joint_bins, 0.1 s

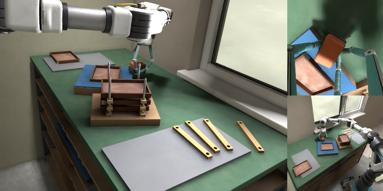R joints 81 73 -76 60 -88 87 -42, 551 -588 858, 4 11 -99, -88 -46 -8, 36, tips 0 -42 199, 6 14 194, -5 14 194. Torso joints 298. Base. Camera -606 -572 1290, 90 -4 -44, -1 -100 8

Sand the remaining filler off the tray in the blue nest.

129 125 128 126 127 128 124 30 128 128 128 128 128 128 128 128 128 128 128 128 128
